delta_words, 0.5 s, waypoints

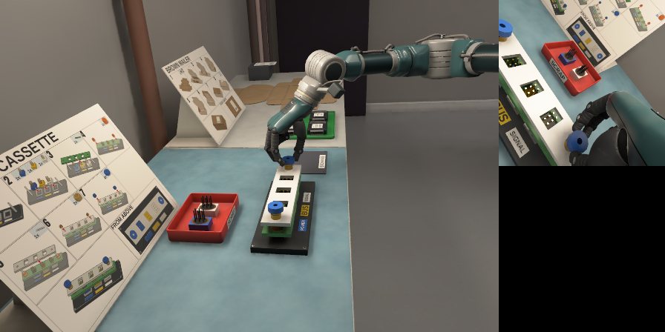R 57 384 865, 1 100 0, -97 1 -23, 21, tips 12 28 124, 24 64 125, 6 64 125, -10 43 56, -22 42 51. Base. Camera 1325, -4 42 91, 100 9 0

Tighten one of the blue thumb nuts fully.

R away 1 cw 31 close 15t508520494i498490497m499488495r500500500l501499501 B500500500
